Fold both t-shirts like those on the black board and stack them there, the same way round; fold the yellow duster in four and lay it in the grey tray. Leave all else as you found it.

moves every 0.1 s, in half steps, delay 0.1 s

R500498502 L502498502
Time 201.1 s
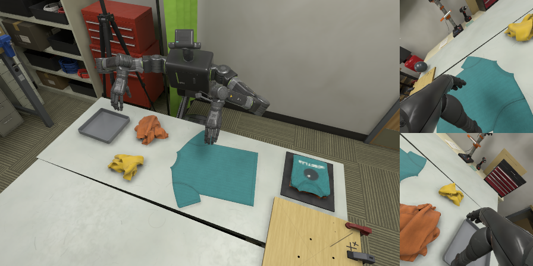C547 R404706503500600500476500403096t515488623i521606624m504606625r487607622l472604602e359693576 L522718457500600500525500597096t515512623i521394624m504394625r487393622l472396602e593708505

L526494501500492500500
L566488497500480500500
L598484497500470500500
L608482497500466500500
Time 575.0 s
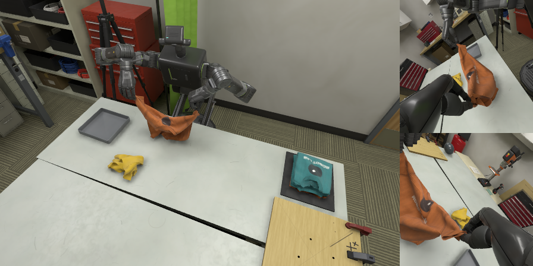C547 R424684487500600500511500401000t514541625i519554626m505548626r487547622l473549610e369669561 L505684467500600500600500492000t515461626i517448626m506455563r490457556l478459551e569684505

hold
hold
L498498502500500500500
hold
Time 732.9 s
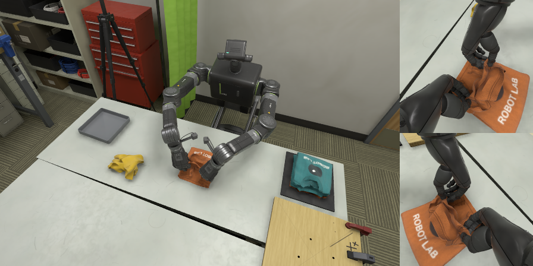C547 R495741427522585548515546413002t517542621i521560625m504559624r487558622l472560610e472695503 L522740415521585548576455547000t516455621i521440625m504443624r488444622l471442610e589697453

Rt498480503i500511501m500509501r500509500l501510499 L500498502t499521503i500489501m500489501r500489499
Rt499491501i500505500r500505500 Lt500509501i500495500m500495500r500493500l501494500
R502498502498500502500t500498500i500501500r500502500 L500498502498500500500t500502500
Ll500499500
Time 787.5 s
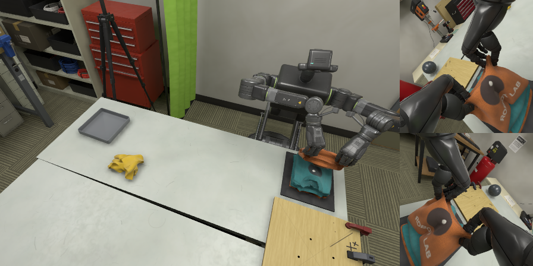C547 R639704418502600503514503401007t516532624i521553626m504554626r487549622l472549609e569665485 L666704407501600504578497562003t517466625i521447626m502450626r487453622l472451609e754684446

R491524490 L495524486502500498500
R491524488e500508496 L497522486
R489524487e500512494 L497524486e494504496
R489524487502500500500e502514492 L497524488
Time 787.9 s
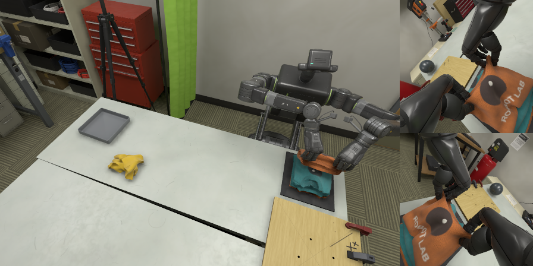C547 R637709415502600504515504401007t516532624i521553626m504554626r487549622l472549609e568668484 L665709404502600505578496562003t517466625i521447626m502450626r487453622l472451609e752686445

R489528489 L495526488
R491528490 L495528488
R491530490 L497530486502500498500
R491528490502500500500 L497528486
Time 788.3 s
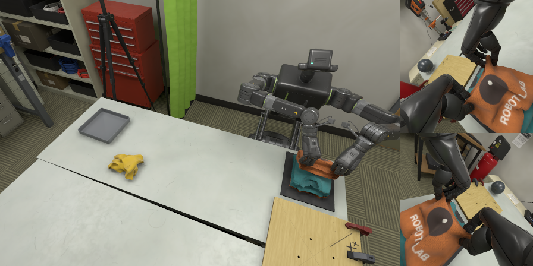C547 R636715413502600505515505401007t516532624i521553626m504554626r487549622l472549609e568671483 L664715402502600505578496562003t517466625i521447626m502450626r487453622l472451609e752687444

R491528490 L497526488
R491528490 L497526488
R490526492 L497526488
R492522494 L498524490
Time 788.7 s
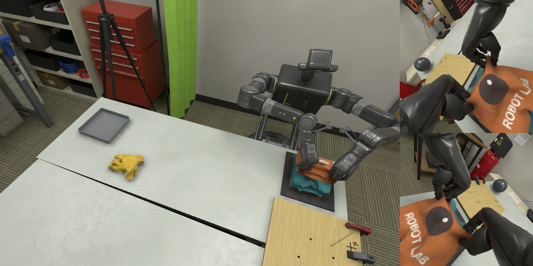C547 R635720410502600506515506401007t516532624i521553626m504554626r487549622l472549609e568674482 L663720399502600506579494562003t517466625i521447626m502450626r487453622l472451609e750689443

R492520496 L498520494
R494518498500500500500 L500518496
R494516498 L500516496
R494516498 L500516496
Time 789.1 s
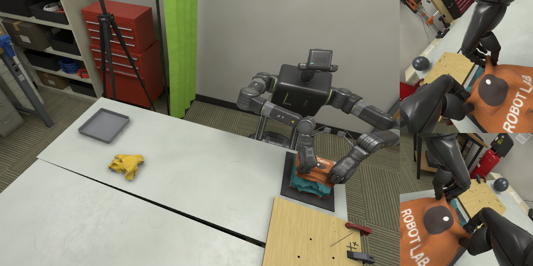C547 R635724409502600506515506401007t516532624i521553626m504554626r487549622l472549609e568677481 L662725398502600506579495561003t517466625i521447626m502450626r487453622l472451609e750691443

R494516498 L500516496
R494516498 L500516496
R494516498 L500516496
R494510500
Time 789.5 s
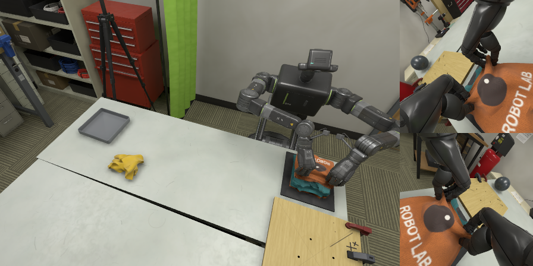C547 R634728408503600506515506401007t516532624i521553626m504554626r487549622l472549609e568679480 L662728397502600506579495562003t517466625i521447626m502450626r487453622l472451609e750693442

hold
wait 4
R494500502t503533487i498478490m500490495r501498500l500501500 L502500498t502466485i498522491l500499500
R494500500t501520494i499491497m500500499r499508502l496509503 L500500496t500479492i499509496m502500498r499491502l497491502
R494498498t499493500i500516501m500514500r499521502l497525503e504496498 L500500496t498507500i501482502m501479501r498472503l497476503
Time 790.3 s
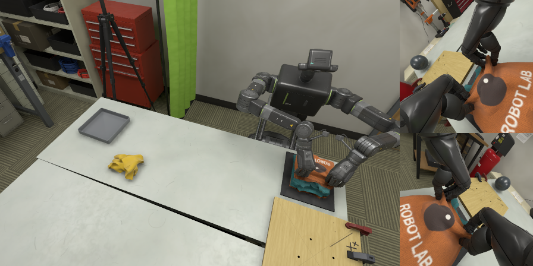C547 R634729407503600506515506401007t516532625i521553626m504554626r487549622l472549609e568680480 L662729396502600506579495562003t517466625i521447626m502450626r487453622l472451609e750693442

R494498498t499473500i500534500m500533500r498537499l500537500 L500498496t498527500i500465500m501467501r500465501l499464500
R494498498t499469500i499529499m500529499r501529499 L500498496t498534499i499471498m501469499r501469498
R498496498t500476499i499518497r502515498 L496496498i499480496m502483498r502484497l502484497
R498496498t500491499i500508498m500507499r502507498l502507498 L496496498t499510498i500490497m501490498r501491498l502491497
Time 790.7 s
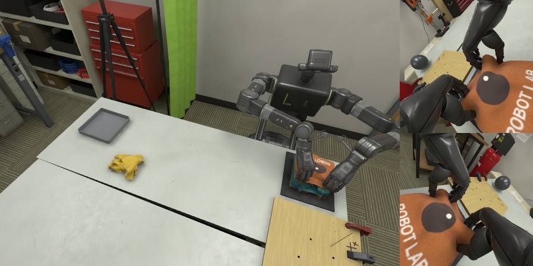C547 R633729406502600506515506401055t515512625i521582627m504583627r485582623l470584611e568679480 L662729395502600506578494562053t516487626i521418627m503420627r487419624l470417611e749694442

R498496498t500499500 L496496498t500501500i500496500l502495498
R498498498l501503499 L496496498m500497500
R498498498 L496498498i500501501l501500500
R498498498r500501500 L496498498t500499500l501501501e494494498
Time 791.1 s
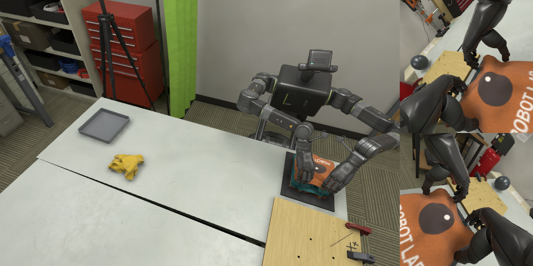C547 R633729406502600506515506401071t515504625i521589625m504589626r487589621l472591609e569680480 L662729394502600506578494562072t515497624i521410625m504411625r487410622l472409608e748693441

R496496498 L496498498
R496496498 L496496498l500499500
R496498498 L498496498
R498498498 L498496498
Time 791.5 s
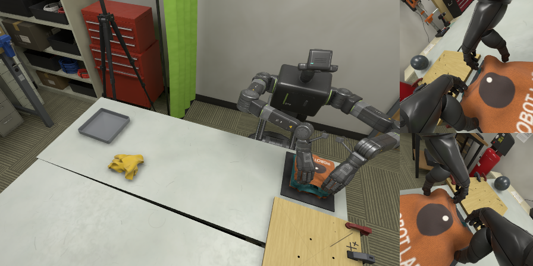C547 R632729405502600506515506401071t515504625i521590625m504590626r487590621l472591609e569680480 L661729393502600506578494562070t515496624i521410626m504411625r487410622l473410609e748693441

R498498498 L498496498
R498498498 L496496498
R496498498 L496496496
R496496498 L496498496
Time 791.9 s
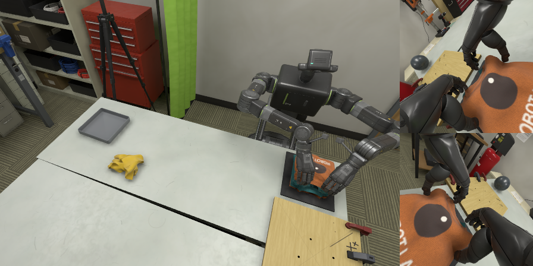C547 R632729404502600506515506401071t515504625i521590625m504590626r487590621l472591609e569680480 L661729392502600506578494562070t515496624i521410626m504411625r487410622l473408608e747693441

R496496498
R498498498 L496498498
R498498498
hold
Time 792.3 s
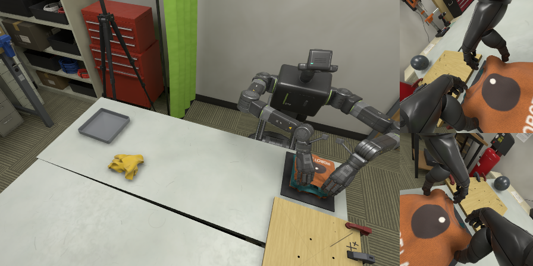C547 R632729403502600506515506401071t515504625i521590625m504590626r487590621l472591609e570680479 L660729391502600506578494562070t515496624i521410626m504411625r487410622l473408608e746693440

hold
R498498502
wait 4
R498498504 L498496502
hold
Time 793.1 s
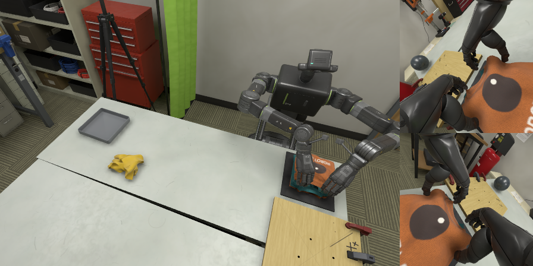C547 R632729402502600506515506401071t515504625i521590625m504590626r487590621l472591609e570680479 L660729391502600506578494562070t515496624i521410626m504411625r487410622l473408608e746693440

hold
hold
R500482504 L500482504
R500466508 L500466506
R500454510 L500454508
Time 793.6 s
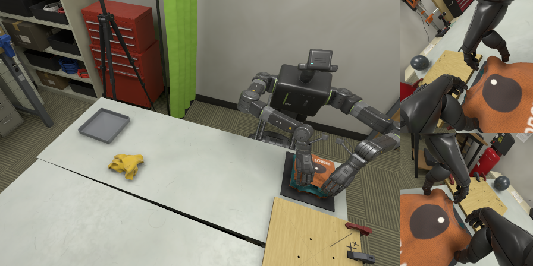C547 R631728402502600506515506401071t515504625i521590625m504590626r487590621l472591609e570680479 L660728391502600506578494562070t515496624i521410626m504411625r487410622l473408608e746692440

R500454510 L500456510
R500456508 L500456510
R502456508 L500456508
R502456508e508476504 L502458508
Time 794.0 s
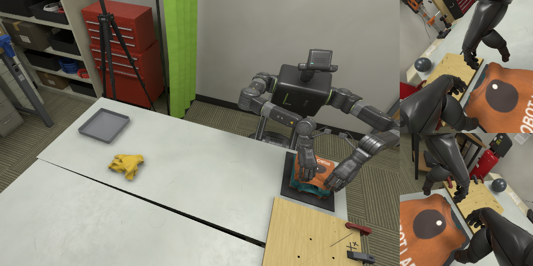C547 R632720404502600506515506401071t515504625i521590625m504590626r487590621l472591609e570676480 L660720392502600506578495562070t515496624i521410626m504411625r487410622l473408608e745689440

R502458508 L502458508
R500472506 L500472508
L498486504
hold
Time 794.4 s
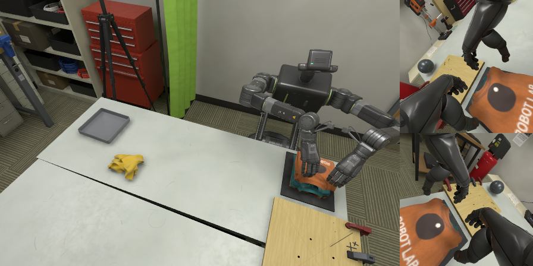C547 R632713405502600506515506401071t515504625i521590625m504590626r487590621l472591609e571672481 L661713393502600506578495562070t515496624i521410626m504411625r487410622l473408608e745687440

hold
hold
R505500520504500498500t500504500i500495500m500494500r500494500l500494501 L505498520504500498500t500494500i500505500m500506500r500505500l500505501e506494504
R512500537508500496500t500509500i500489500m500489500r500488500l500489501 L512500537508500496500t500488500i500510500m500511500r500511500l500510501e514492509
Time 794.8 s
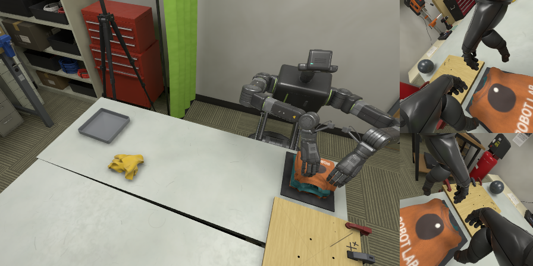C547 R632713405502600506515506401071t515504625i521590625m504590626r487590621l472591609e571672481 L660713393502600506578494562070t515496624i521410626m504411625r487410622l473408608e744687440

R518502547508500496500t500510500i500488500m500488500r500488500l500488500 L518502547510500496500t500488500i500511500m500512500r500512500l500513501
R518502549508500496500t500510500i500490500m500495500r500495500l500496499 L518502549510500496500t500495500m500503500r500507500l500506500
R518504547510500496500t500508500m500495500r500495500l500497500 L516504547510500496500t500493499m500502499r500505500l500504500
R516502547510500496500t500502499m500497499l500498500 L514502547510500496500t499500500i500502500m500503500r500502500l500500499
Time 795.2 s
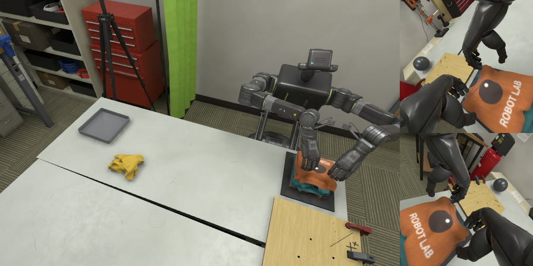C547 R635713412504599511515511402049t515514625i521577626m504578626r487578621l472579609e569672482 L664713401504599512578489561048t515485624i521422626m504422625r488422622l473421610e748686442

R518502547510500496500t501512498i500492499m500493499r500497500 L514502547510500496500t500497500i500504500m500505500r500503500l500502500
R516502547510500496500t500501500i500498500m500499500 L516502547510500496500t500492499i500507499m500502500
R518502545510500496500t501510499i500495499m500497500 L516502547510500496500t500499500i500502500m500501500
R516504543510500496500t499496500i500504500m500502500 L514502543508500494500t500494500i500504500m500503500l500501500
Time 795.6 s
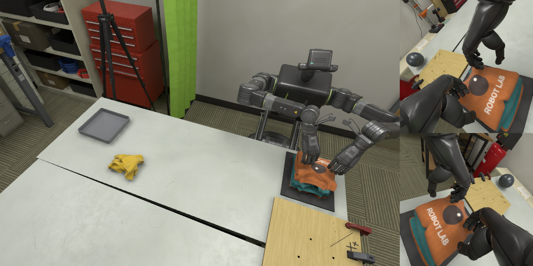C547 R639714421507598518515517403033t516523624i521570625m504573625r487575621l472577609e568672483 L667714410507598518578483560040t515480624i521426625m504425625r488425622l473422609e752686444

R511508529t500497500m500501500 L509506528506500496500t500503501i500498500m500501500
R502510510e500504498 L501510512
R498514498e500504498 L498514500e500502500
R496514496 L498514496
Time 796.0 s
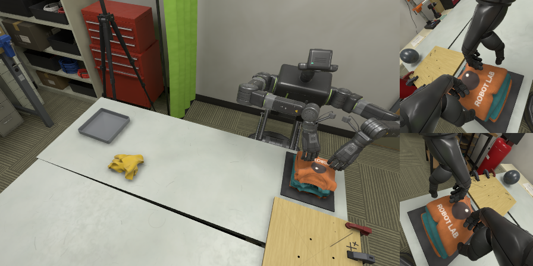C547 R641716427508597522515521403039t515520624i521574625m504574625r487575621l472577609e567672483 L669716416509597523577479560038t515479624i521427625m504426625r488425622l473423609e754687446

R496512498 L498512496
R498514498 L498514498
R498514498 L496514498
R498514498 L496512498
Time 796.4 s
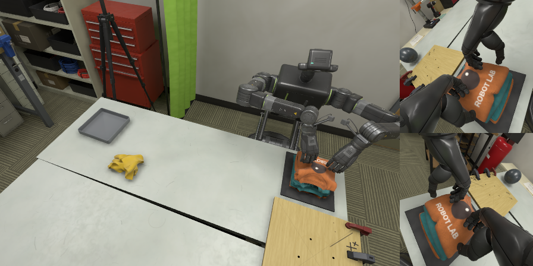C547 R641719426508597523515521403039t515520624i521574625m504574625r487575621l472577609e567673483 L669719415509597523577479560040t515480625i521426625m504426625r488425622l473423609e754688446

R496512498 L496512498
R496512496 L498512496
R494508492 L496508492
R493504490 L495504488
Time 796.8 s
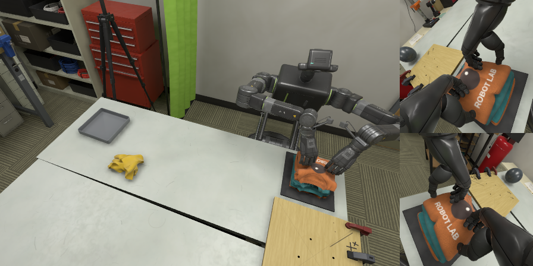C547 R641722425508597523515521403039t515520624i521574625m504574625r487575621l472577609e567675482 L668722414509597523577479560040t515480625i521426625m504426625r488425622l473423609e754689445

R493500488 L493500486
R493500486 L493500486
R493500486 L493498486
R493500486 L493498486
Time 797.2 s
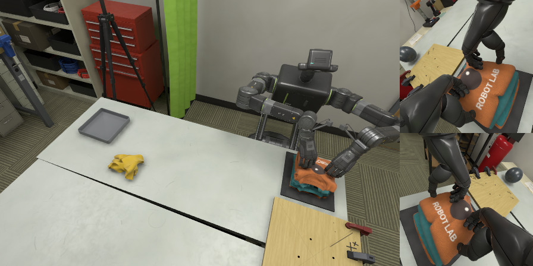C547 R639723422508597523515521403039t515520624i521574625m504574625r487575621l472577609e567676482 L668723411509597523577479560040t515480625i521426625m504426625r488425622l473423609e752689444

R491500486 L495498486
R493500486 L495500486
R491500486 L493500486
R493500488 L493500488
